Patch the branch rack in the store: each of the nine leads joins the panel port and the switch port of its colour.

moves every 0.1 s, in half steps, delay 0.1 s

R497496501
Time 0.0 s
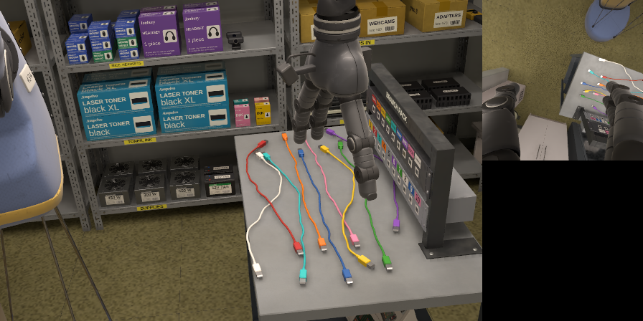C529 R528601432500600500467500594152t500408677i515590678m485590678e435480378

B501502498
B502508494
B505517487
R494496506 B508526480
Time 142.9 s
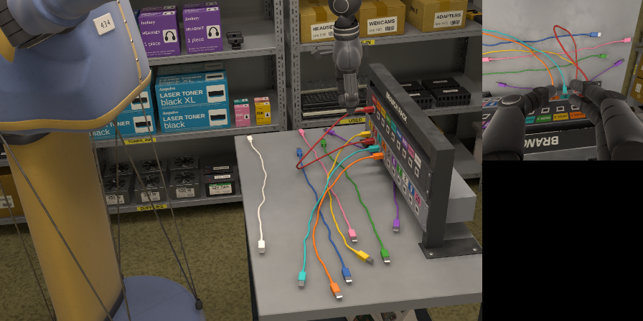C529 R558647577508600505510494599022t500477676i515522678m485522678e484525496

R470494395499530504500e446504429
R471494393497530501500
R471494393497530501500
R472494394497530501500e443510437
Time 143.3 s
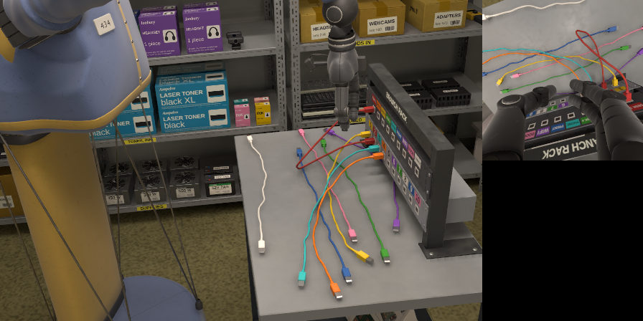C529 R552647554507600503531495595022t500477676i515522678m485522678e472525480

R472496394499530502500e443508443
R474496394499530502500e443510445
R472498394497530503500e445518445
R472502394497530503500e445518450
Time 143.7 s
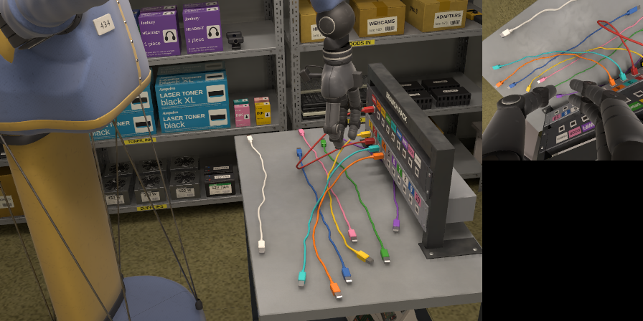C529 R546646532507600501551495586022t500477676i515522678m485522678e458527467

R474506394497530501500e444518452
R474512394497530501500e446520454
R474516396497530501500e451524458
R473526398499530502500e454530461
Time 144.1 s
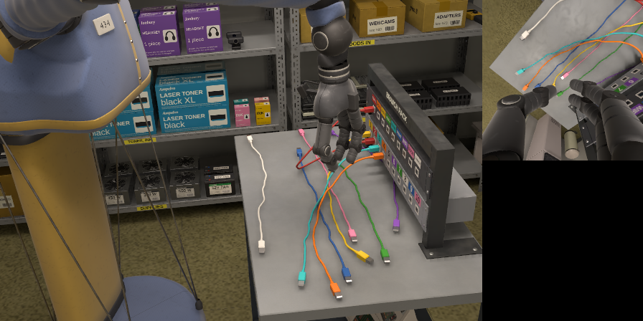C529 R541648509506600499568497573022t500477676i515522678m485522678e446530457

R476534401499528502500e457532464
R478546404497530501500
R479556411497530501500
R479570423499530502500
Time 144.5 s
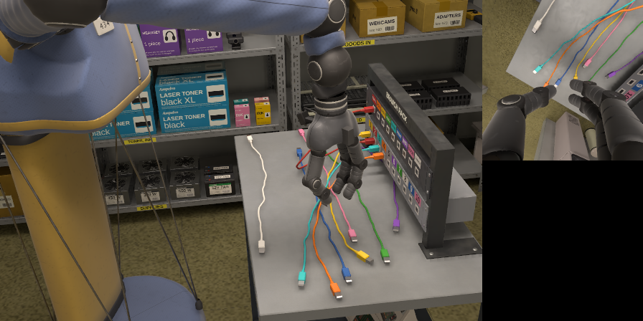C529 R536655487504600498582498557022t500477676i515522678m485522678e436536449

R482582435499530502500e489550482
R486586453497530501500e501546490
R491582470498528499500e510546495
R494568485498526499500
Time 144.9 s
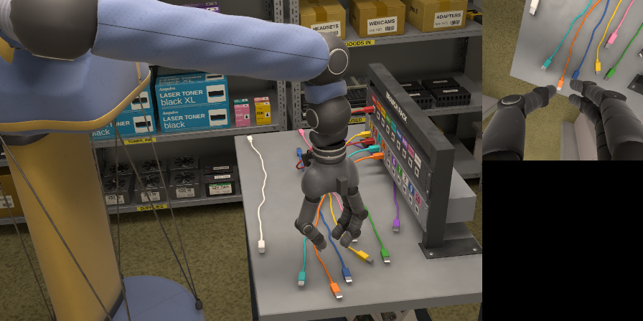C529 R532672473502600497593500537022t500477676i515522678m485522678e434546445

R496554494500522500500
R498538499500516500500
R498524499500510500500
R499512502
